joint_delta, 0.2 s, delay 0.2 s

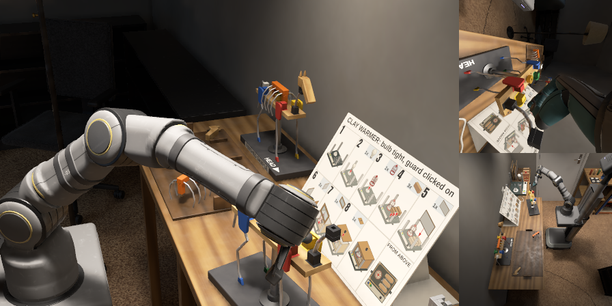R joints 31 42 -32 62 -109 -108 7, 485 -249 253, 70 16 -70, -21 98 2, 0, tips 18 37 67, 14 40 105, 5 37 63. Torso joints 575. Base. Camera 132 -904 761, 29 85 -44, 95 -32 0

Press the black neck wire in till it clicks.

R472459470556494542648500t500500501i500500500m500499500 B500500500
